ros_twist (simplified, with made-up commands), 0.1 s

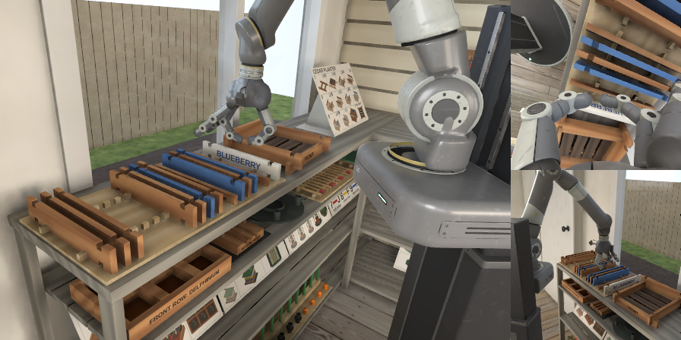R 379 -315 134, 4 -1 -100, 93 -36 4, 12, tips 0 -19 158, 30 125 157, 0 16 161, -30 121 160. Base. Camera 434 618 448, -9 -92 -39, -100 7 6

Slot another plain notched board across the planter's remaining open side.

twist: {linear: {x: 0.075, y: 0.079, z: 0.000}, angular: {x: 0.03, y: -0.03, z: 1.16}}
gripper: {position: 0.012}
thumb: {thumb_x: 0.000, thumb_y: 0.000, thumb_z: 0.000}
index: {index_x: 0.000, index_y: 0.000, index_z: 0.000}
middle: {middle_x: 0.000, middle_y: 0.000, middle_z: 0.000}
ring: {ring_x: 0.000, ring_y: 0.000, ring_z: 0.000}
cmd_vel: {linear: {x: 0.000, y: 0.000}, angular: {z: 0.00}}
